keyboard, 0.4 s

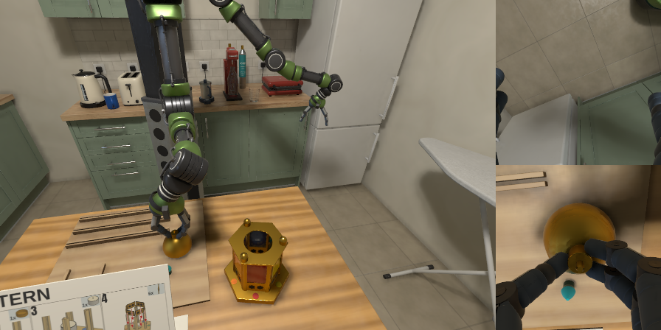R -212 546 473, 0 100 0, 98 0 21, 12, tips 0 -16 145, 12 14 146, -12 13 146. L 395 530 1305, 0 100 0, -95 0 31, 126, tips 0 75 145, 12 -74 147, -12 -74 147. Base. Camera 1484, 1 54 84, 100 -1 0

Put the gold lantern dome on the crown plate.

R> d1 r9 x12
